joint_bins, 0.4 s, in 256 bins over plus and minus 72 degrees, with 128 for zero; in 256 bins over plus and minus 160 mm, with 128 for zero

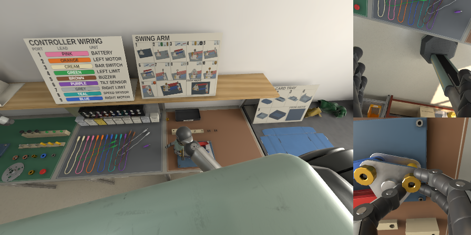R joints -10 7 -27 111 10 -99 -64, 363 -104 885, 1 0 -100, 14 99 0, 14, tips 0 -17 145, 23 12 146, 0 15 147, -23 97 134. L joints 9 139 5 117 -77 50 -148, 362 429 1403, 0 0 -100, 0 -100 0, 126, tips 0 76 145, 23 -74 147, 0 -74 147, -23 -74 147. Torso joints 924. Base. Head -13 56. Camera 123 -14 1639, 54 -13 -83, -22 -97 0

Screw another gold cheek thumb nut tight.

131 133 120 128 150 127 169 1 128 129 127 128 127 127 128 126 126 128 123 131 128 128 128 128 128 128 128 255 128 128 128 128 128 128 128 128 128 128 128 128 127 128 128 128 128 128
